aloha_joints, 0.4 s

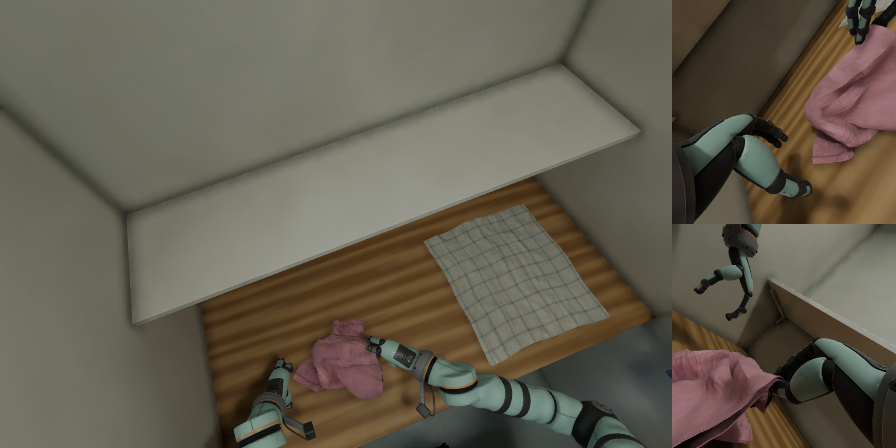R joints 23 27 -34 115 13 -43 43, 507 -40 132, 57 35 -74, 63 39 67, 0, tips 12 31 105, 18 42 105, 4 39 105. L joints 76 65 -79 110 70 -59 70, 522 167 133, 0 0 -100, -93 37 0, 59, tips 13 -4 105, 18 -75 105, 4 -75 105. Torso joints 279. Base. Camera 333 36 1003, 50 -15 -85, -45 -88 -11
[1.326, 1.128, -1.380, 1.918, 1.226, -1.024, 1.224, 0.73, 0.013, -0.004, 0.105, 0.018, -0.075, 0.105, 0.004, -0.075, 0.105, 0.406, 0.476, -0.599, 2.009, 0.221, -0.745, 0.744, 0.00, 0.012, 0.031, 0.105, 0.018, 0.042, 0.105, 0.004, 0.039, 0.105, 0.279, 0.000, 0.000, 0.000]

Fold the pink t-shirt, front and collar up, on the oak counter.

[1.326, 1.128, -1.380, 1.919, 1.226, -1.025, 1.225, 0.73, 0.013, -0.003, 0.105, 0.018, -0.075, 0.106, 0.004, -0.075, 0.105, 0.392, 0.481, -0.592, 2.011, 0.206, -0.731, 0.741, 0.01, 0.018, 0.067, 0.084, 0.014, 0.017, 0.091, 0.004, 0.028, 0.098, 0.279, 0.000, 0.000, 0.000]
